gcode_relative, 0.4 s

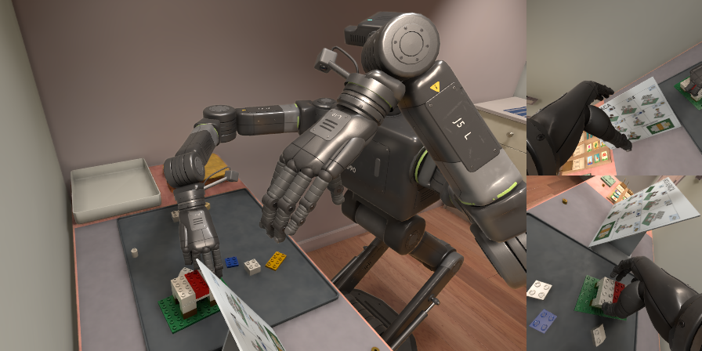R 558 -2 101, -3 0 -100, 19 98 -1, 54, tips 15 12 124, 24 81 125, 6 81 126, -10 40 66, -21 39 60. L 524 259 397, 0 0 -100, -100 0 0, 96, tips 15 12 123, 21 -106 124, 4 -106 125, -13 -107 122, -28 -104 102. Base. Camera 782 545 656, -48 -73 -48, -84 54 2

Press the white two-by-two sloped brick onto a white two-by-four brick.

T1 G91 G1 X1.9 Y-10.8 Z12.8 A-0.1 B-0.3 C-16.6 S51.2
T1 M100 (thumb) 0.1 -1.5 0.0
T1 M100 (index) -0.4 0.6 0.5
T1 M100 (ring) 0.1 0.0 -1.1
T1 M100 (little) -0.5 1.0 0.0
T2 G91 G1 X-0.4 Y-0.2 Z0.2
